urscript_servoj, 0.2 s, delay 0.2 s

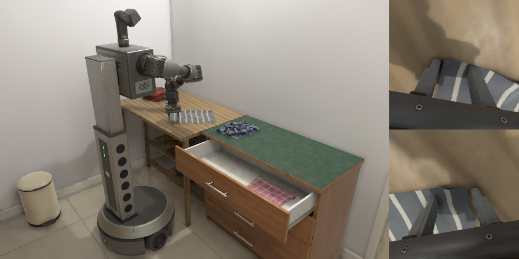R joints 74 -4 -116 89 -67 -17 134, 403 -1 793, 3 -2 -100, -77 63 -4, 52. L joints 80 16 -122 79 -53 -4 24, 536 168 793, 3 -2 -100, 75 -66 4, 43. Torso joints 807. Base. Camera -936 -1616 1670, 63 66 -41, 72 -70 -2
servoj([1.2984, -0.0772, -2.0224, 1.5538, -1.1630, -0.2890, 2.3300]) # right
rq_move(135) # right
servoj([1.4046, 0.2763, -2.1297, 1.3860, -0.9186, -0.0706, 0.4166]) # left
rq_move(156) # left
set_torso([0.807])
set_base([0.000, 0.000, 0.0000])

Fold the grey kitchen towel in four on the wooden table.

servoj([1.2977, -0.0702, -2.0268, 1.5385, -1.1575, -0.2858, 2.3101]) # right
rq_move(181) # right
servoj([1.3977, 0.2628, -2.1293, 1.3554, -0.9138, -0.0590, 0.4050]) # left
rq_move(192) # left
set_base([0.000, 0.000, 0.0001])
